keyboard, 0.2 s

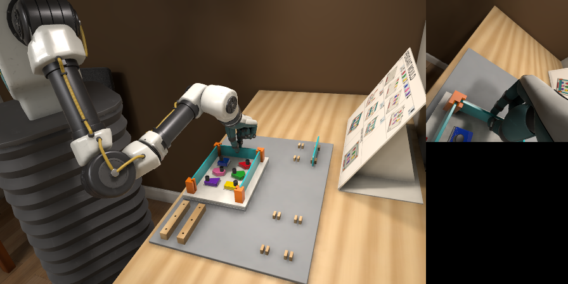R 26 497 836, 0 100 1, 50 -1 86, 0, tips 15 37 124, 17 54 125, 7 45 63, -10 42 56, -22 41 51. Base. Camera 559, -5 49 87, 99 10 0

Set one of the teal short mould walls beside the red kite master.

> z2 thumb 0 -3 0 index -1 2 0
